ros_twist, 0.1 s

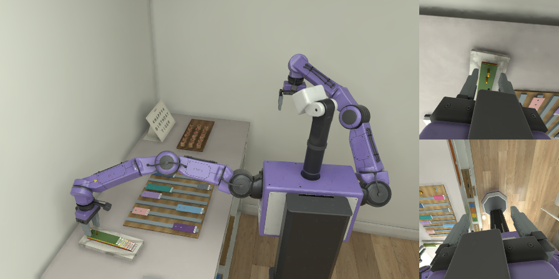R 489 30 1269, 0 0 -100, 0 -100 0, 94. L -7 845 917, 0 0 -100, 97 -23 0, 47. Base. Camera -972 280 1998, 84 7 -54, 9 -100 1

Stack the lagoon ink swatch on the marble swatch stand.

right_twist: {linear: {x: 0.000, y: 0.000, z: 0.000}, angular: {x: 0.00, y: 0.00, z: 0.00}}
right_gripper: {position: 0.094}
left_twist: {linear: {x: 0.185, y: -0.090, z: 0.044}, angular: {x: 0.00, y: 0.00, z: 0.00}}
left_gripper: {position: 0.047}
cmd_vel: {linear: {x: 0.000, y: 0.000}, angular: {z: 0.00}}
